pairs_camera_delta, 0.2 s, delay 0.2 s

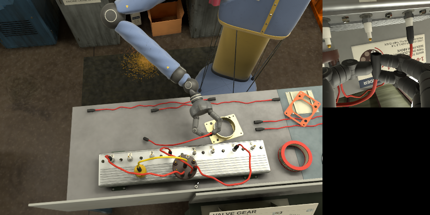R 239 131 1234, 35 90 -25, 92 -38 -10, 9, tips 0 -17 157, 15 15 159, -15 14 159. Base. Camera 1350, -3 -41 -91

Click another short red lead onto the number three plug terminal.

position x=+13 y=+47 z=-16 rotation rx=-8.9 ry=-4.3 rz=+1.8 grip=-9 thumb thumb_x=+0 thumb_y=+21 thumb_z=-14 index index_x=+0 index_y=-20 index_z=-11 middle middle_x=+0 middle_y=-19 middle_z=-11 | base forward=+0 left=+0 turn_left=+0.0
